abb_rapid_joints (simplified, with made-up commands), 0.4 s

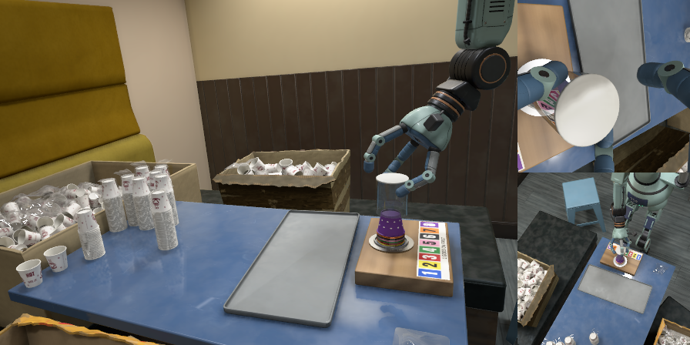R joints -1 34 134 -36 -41 60, 445 108 170, 55 40 -73, 81 -47 36, 65, tips 0 -41 147, 33 20 146, -36 21 147. Torso joints 259. Camera 284 823 419, 50 -81 -29, -86 -49 -10
MoveAbsJ [-1.3,34.5,134.4,-35.7,-41.0,60.1], v10, fine, tool0;
g_MoveTo 65.0;
Set_thumb [0.0,-41.1,146.8];
Set_index [33.5,19.7,146.2];
Set_middle [-35.8,21.1,147.0];
Set_torso [259.4];

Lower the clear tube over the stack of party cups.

MoveAbsJ [-2.8,41.6,133.8,-27.1,-47.4,50.1], v100, fine, tool0;
g_MoveTo 63.1;
Set_thumb [0.0,-39.8,146.6];
Set_index [33.0,19.3,146.2];
Set_middle [-34.4,19.4,146.8];
